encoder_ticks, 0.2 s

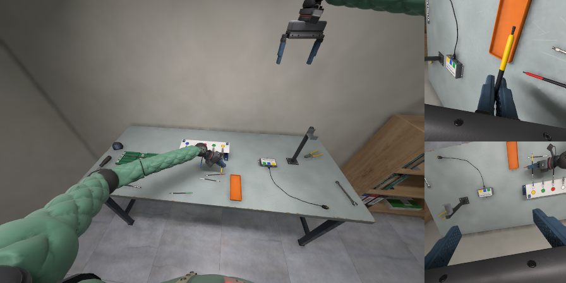R joints 124 47 -107 93 -67 97 -136, 800 -298 741, 0 0 -100, 0 100 0, 110. L joints 50 30 -75 86 93 -47 34, 766 -49 107, -2 -73 -68, 4 68 -73, 5. Torso joints 915. Camera 151 1 880, 74 3 -67, 4 -100 0
3464,2580,826,3102,1286,3153,499,110,2611,2390,1195,3026,3106,1513,2429,5,915

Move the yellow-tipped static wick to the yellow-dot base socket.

3464,2580,827,3102,1286,3153,499,110,2617,2379,1199,3000,3118,1507,2413,0,914
